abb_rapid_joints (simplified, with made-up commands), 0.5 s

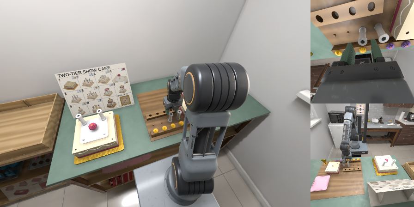R joints 15 11 124 0 45 -15, 404 -94 117, -1 0 -100, -1 -100 0, 43. Torso joints 457. Base. Camera 14 141 683, 63 -21 -75, -32 -95 0
MoveAbsJ [15.3,11.3,124.4,0.1,44.7,-14.8], v10, fine, tool0;
g_MoveTo 43.3;
Set_torso [457.1];
Set_base [0.0,0.0,0.0];

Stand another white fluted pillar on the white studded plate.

MoveAbsJ [15.5,13.2,125.4,0.1,41.3,-14.5], v40, fine, tool0;
